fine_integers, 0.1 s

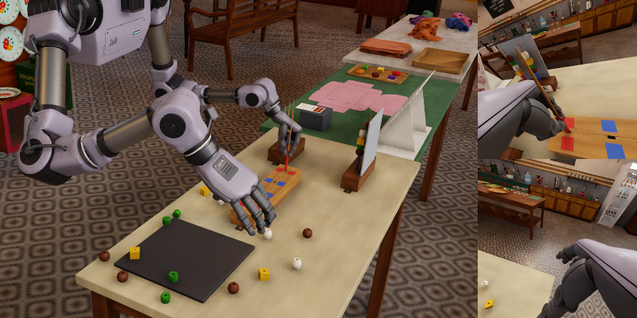R 549 -401 334, 4 37 -93, 97 -23 -6, 96, tips 15 -12 123, 26 105 124, 5 106 125, -16 106 122, -40 102 103. L 478 346 119, 5 -27 -96, -94 -35 5, 0, tips 15 -40 124, 21 -53 125, 5 -45 64, -12 -42 57, -28 -39 52. Base. Camera 796 -1260 857, -26 86 -43, 95 32 6
54895,-40091,33378,-22387,-17458,-3781,9600,1502,-1205,12306,2592,10543,12443,500,10634,12532,-1610,10620,12174,-3973,10203,10318,47783,34601,11889,24091,-16661,2883,0,1471,-3954,12406,2092,-5287,12543,500,-4450,6432,-1164,-4176,5743,-2754,-3927,5194,0,0,0

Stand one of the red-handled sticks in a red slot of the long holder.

54919,-40099,33415,-22389,-17459,-3782,9600,1499,-1201,12307,2592,10539,12445,500,10631,12533,-1610,10615,12175,-3972,10200,10320,47784,34601,11089,24093,-16660,2896,53,1597,-4634,12182,1997,-4615,12254,500,-4452,6423,-1153,-4180,5735,-2733,-3934,5187,-5,-1,2
